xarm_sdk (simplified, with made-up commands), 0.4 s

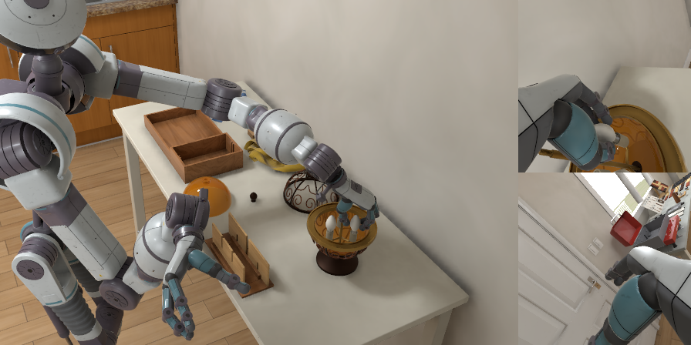R 489 -586 480, 69 -68 -25, -70 -72 0, 119, tips 21 -14 152, 30 130 154, 6 130 155. L 866 7 187, 2 16 -99, -100 9 0, 28, tips 21 -35 152, 34 -82 154, 8 -84 154. Base. Camera 558 -1369 1379, 1 80 -59, 100 1 2
right.set_servo_cartesian([489.4, -586.4, 479.5, 179.9, -75.7, -44.1])
right.set_gripper_position(850)
right.move_thumb(21.3, -13.6, 151.9)
right.move_index(30.0, 129.6, 153.6)
right.move_middle(5.7, 130.2, 154.5)
left.set_servo_cartesian([865.7, 6.5, 187.0, -179.9, 9.5, -95.0])
left.set_gripper_position(197)
left.move_thumb(20.8, -35.2, 152.0)
left.move_index(33.6, -82.2, 154.1)
left.move_middle(8.2, -84.2, 154.3)
base.move(0.0, 0.0, 0.0)

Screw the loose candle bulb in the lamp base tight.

right.set_servo_cartesian([489.8, -587.7, 478.7, 180.0, -75.7, -44.2])
left.set_servo_cartesian([867.7, 3.6, 188.3, -180.5, 9.9, -46.1])
left.set_gripper_position(205)
left.move_thumb(21.7, -32.1, 152.9)
left.move_index(33.6, -80.7, 154.1)
left.move_middle(9.2, -80.7, 154.3)
base.move(-0.1, 0.1, 0.0)
